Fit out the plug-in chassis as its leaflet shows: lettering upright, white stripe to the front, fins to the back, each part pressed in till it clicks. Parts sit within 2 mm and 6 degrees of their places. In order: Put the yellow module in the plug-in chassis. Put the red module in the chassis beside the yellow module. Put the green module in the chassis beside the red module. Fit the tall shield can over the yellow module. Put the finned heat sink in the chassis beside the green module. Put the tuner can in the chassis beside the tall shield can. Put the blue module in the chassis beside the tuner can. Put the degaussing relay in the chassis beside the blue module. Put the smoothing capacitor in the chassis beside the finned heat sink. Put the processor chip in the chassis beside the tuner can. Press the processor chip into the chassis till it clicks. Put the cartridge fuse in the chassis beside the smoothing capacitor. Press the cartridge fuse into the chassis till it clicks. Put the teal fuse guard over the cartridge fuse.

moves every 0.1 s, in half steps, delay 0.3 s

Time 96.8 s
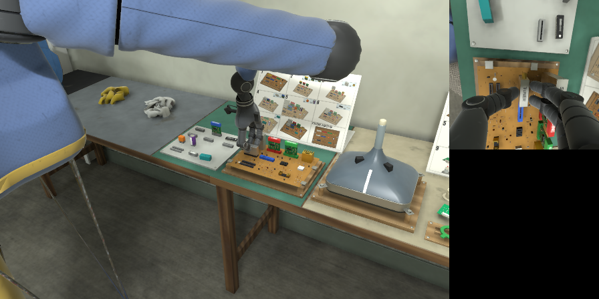C532 R517671529509599514554484582018t500479676i515520678m485520677e550555423

R479448529496500500500t500499501
R460460555494500503500t500499500e483462580
R447474581492500503500e472454606
R442488589492500503500e458472611
R438496590493500505500e450490606
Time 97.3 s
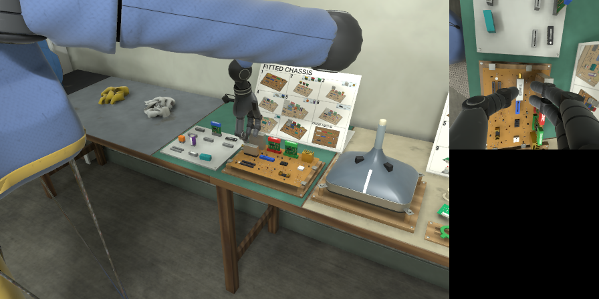C532 R513661534508599512554485583021t500478677i515521678m485521678e549548430

R438496588494498505500e446476609
R439496587494498503500e440474608
R440496589494500503500e433488602
R439498587494500503500e428508593
R441500585496500502500e426510589
